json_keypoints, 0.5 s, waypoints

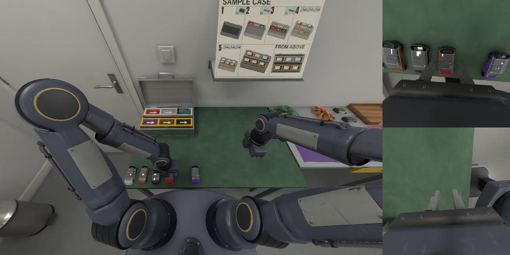R 319 -262 157, 0 0 -100, -100 0 0, 30. L 264 116 39, 0 0 -100, 2 -100 0, 57. Base. Head 0 52. Camera 47 0 706, 61 0 -79, 0 -100 0
{"right": {"points": [319.8, -261.8, 277.0, 344.5, -261.9, 156.9, 294.4, -261.9, 157.1]}, "left": {"points": [264.4, 116.3, 158.6, 264.6, 77.7, 38.7, 263.2, 154.7, 38.6]}, "base": [0.0, 0.0, 0.000], "head": [0.001, 0.909]}

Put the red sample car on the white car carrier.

{"right": {"points": [319.7, -262.0, 276.9, 344.4, -262.1, 156.9, 294.3, -262.1, 157.0]}, "left": {"points": [263.9, 116.0, 143.3, 264.9, 77.4, 23.4, 262.4, 154.4, 23.3]}, "base": [0.0, 0.1, 0.000]}
